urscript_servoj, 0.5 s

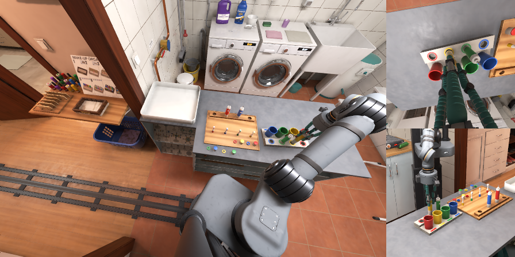R joints 0 17 57 67 -18 65 84, 669 -143 129, 0 0 -100, -87 49 0, 25. Torso joints 822. Base. Camera -5 207 839, 41 29 -87, 57 -82 0
servoj([0.0083, 0.2969, 0.9948, 1.1703, -0.3072, 1.1400, 1.4660])
rq_move(206)
set_torso([0.822])
set_base([0.000, 0.000, 0.0000])

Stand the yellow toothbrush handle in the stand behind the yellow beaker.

servoj([0.0042, 0.3017, 1.0202, 1.1713, -0.2975, 1.1077, 1.4755])
rq_move(217)
set_base([0.000, 0.000, -0.0004])
